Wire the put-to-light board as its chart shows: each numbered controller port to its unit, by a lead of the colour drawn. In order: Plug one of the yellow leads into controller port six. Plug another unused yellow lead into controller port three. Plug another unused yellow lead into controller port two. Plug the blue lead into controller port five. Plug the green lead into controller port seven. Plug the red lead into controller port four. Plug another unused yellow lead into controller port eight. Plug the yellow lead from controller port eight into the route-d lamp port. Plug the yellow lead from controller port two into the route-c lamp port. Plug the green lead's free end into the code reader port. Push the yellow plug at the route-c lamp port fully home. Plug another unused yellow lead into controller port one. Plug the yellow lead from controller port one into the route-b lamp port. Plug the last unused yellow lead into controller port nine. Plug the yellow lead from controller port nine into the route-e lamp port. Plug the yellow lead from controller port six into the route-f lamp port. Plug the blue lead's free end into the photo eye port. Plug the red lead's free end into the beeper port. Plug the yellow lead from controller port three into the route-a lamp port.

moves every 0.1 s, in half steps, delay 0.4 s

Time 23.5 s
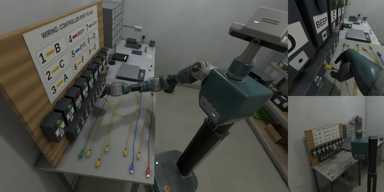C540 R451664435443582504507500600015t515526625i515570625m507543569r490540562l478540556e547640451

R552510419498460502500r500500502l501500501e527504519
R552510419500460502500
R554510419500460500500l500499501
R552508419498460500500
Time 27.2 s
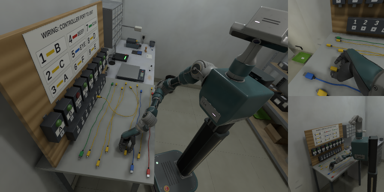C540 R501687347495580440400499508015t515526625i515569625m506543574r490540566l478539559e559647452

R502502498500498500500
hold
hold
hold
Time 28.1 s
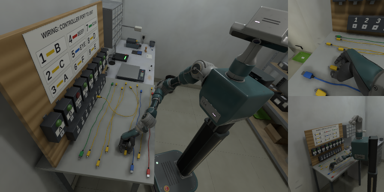C540 R501689346495580440400500507014t515526625i515568625m506543574r490540566l478539559e558646452

Rt500505500i500495500
hold
R504500500t501506498i501494498m500500499r500500499
Rt501511496i502489496m500500497r500500497l501501498
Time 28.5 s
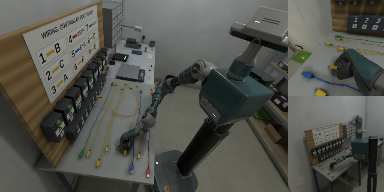C540 R501689346495580440400499507003t515534625i515562626m506543574r490540566l478539559e558646452

Rt502515494i503485494
Rt501515495i502486495m500500497r500500497l501501497
Rt501515495m500500497r500500497
R502490498m500500497l500500498
R502476498m500500497r500500497l500500498
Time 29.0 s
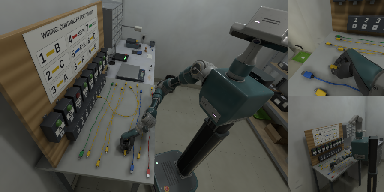C540 R501689347495580440400500507001t515535625i516560625m506544573r490540564l479539558e558647452

R496464504500504500500
R489458511500512500500t502515495m500500497r500501497l500501498
R481462521500522502500
R474472529502532502500m500500497r500501497l500501498
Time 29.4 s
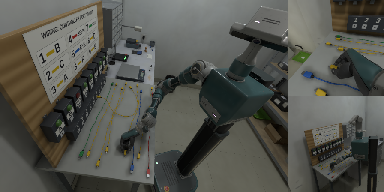C540 R501688346495580440400500507001t515536624i516559625m506544569r490540561l479540556e558646452

R470484534504538504500
R466488534504540506500m500500497r500501498l500501498e507516480
R466490534504540508500
R466488534505538510500
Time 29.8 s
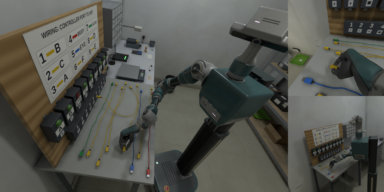C540 R498680350488580441402499518001t515536624i516559625m506544566r490541558l478541553e558647452

R468488534505538510500m500501499r500501499
R468488534505538510500
R468490534505538510500
R466490534503540510500e494512466
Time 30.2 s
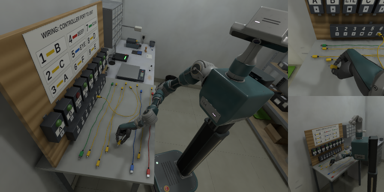C540 R490678357470580449410495544001t515536624i516559625m506544564r490542556l478542551e560650447

R466488534500540508500
R466488534500540506500
R466488534498538504500
R464488534496538502500
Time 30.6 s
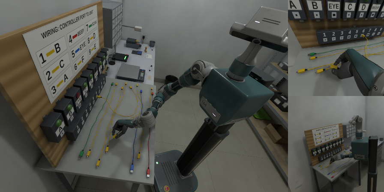C540 R482676365453579461426488566001t515536624i516559625m506545563r490543556l478542551e561653440

R462488534494540500500
R462488534494540496500e474498459
R464488534492538494500e470494462
R464486536492538492500e468492462
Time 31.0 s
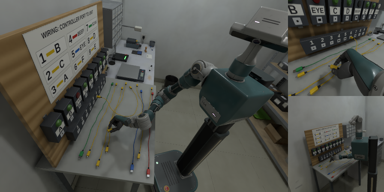C540 R474673373441577475447487584001t515536624i516559625m506545563r490543556l478542551e559655433

R464488536494538492500e468490458
R462486534494538492500e464484456
R462488532494538492500e460480458
R460488534496538494500
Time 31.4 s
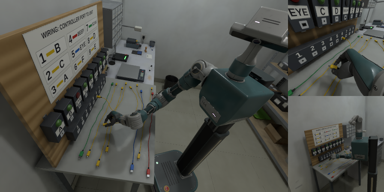C540 R467672379438577486468492595001t515536624i516559625m506545563r490543556l478542551e555655427

R458494530498532494500
R451502523498522496500
R455508512498512498500
R464510506
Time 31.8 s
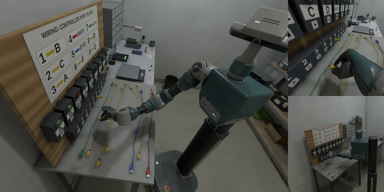C540 R458669388441581500498499600001t515536624i516559625m506545563r490543556l478542551e546651416

R478506501
R488504501
R494500498
R498500498
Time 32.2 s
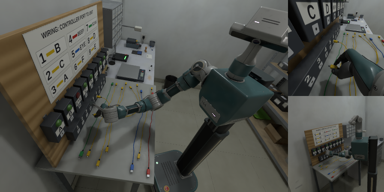C540 R448671393444582507512500599001t515536624i516559625m506545563r490543556l478542551e540646410

hold
R500498500
hold
hold
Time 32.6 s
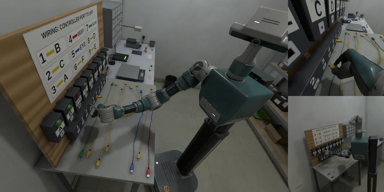C540 R446672393444582507512500599001t515536624i516559625m506545563r490543556l478542551e539646410

hold
R496500498
R490500499500498502500
R488500497
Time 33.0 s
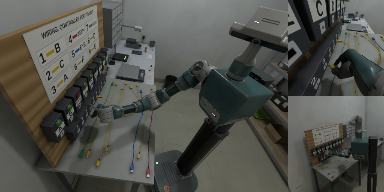C540 R445672393443582507512500599001t515536624i516559625m506545563r490543556l478542551e538645410

R488500499
R490498499
R494496498
R496498498t504515495
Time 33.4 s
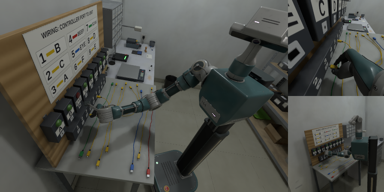C540 R443672393443582506511500599001t515536624i516559625m506545563r490543556l478542551e537645409

R496500498
R496500498
hold
hold
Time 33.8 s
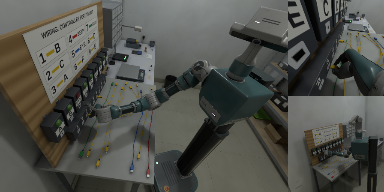C540 R442672393443582506511500599001t514536624i516560625m506545563r490543556l478542551e536644408

hold
R496500498t506521492i504480492
R494500496t506524491i504478491
Rt506524490i504477490
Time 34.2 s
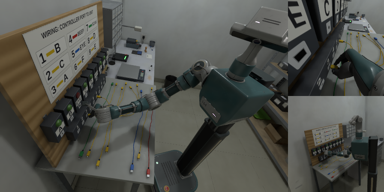C540 R441672393443582506511500599001t514536624i516560625m506545563r490543556l478542551e536643408

R492498496
R492498496
hold
hold
R492500496t508527488i505470486
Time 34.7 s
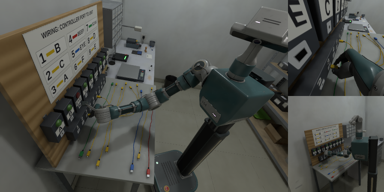C540 R441672392443582506511500599000t514537624i516560625m506545563r490543556l478542551e536643407

R490500495t508528487i505468485
R490498495t509529486i506468484
R488498495
Ri507469485
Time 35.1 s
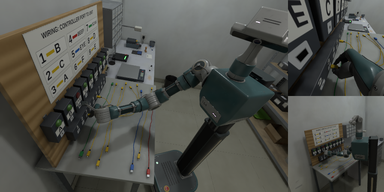C540 R441672392443582507511500599000t513538623i517561625m506545563r490543556l478542551e535643407

hold
hold
R496500498t505515495i503483494
R502500498500500500500t500499500i500499500
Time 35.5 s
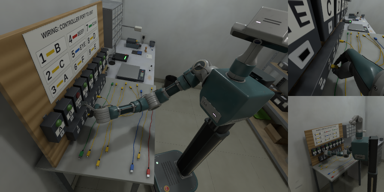C540 R440672392443582507512500599000t513539623i515561625m506545563r490543556l478542551e535642407

R502500500i500501500
R502500498500500502500t500499500i500502500
R510500499501498512500t501499500i500501500
R520502501503496522500t501498500i500502500
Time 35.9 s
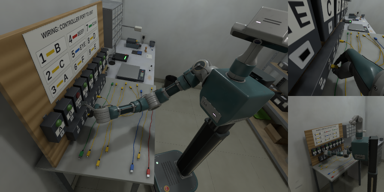C540 R441672392443582507512500599001t514538624i515561626m506545563r490543556l478542551e535643407

R526506501503496528500t500497500
R524506501502496530500e534526532
R522506499502494530500i500499500
R520506501503496526500t501498500m500498503r500500503l501498502
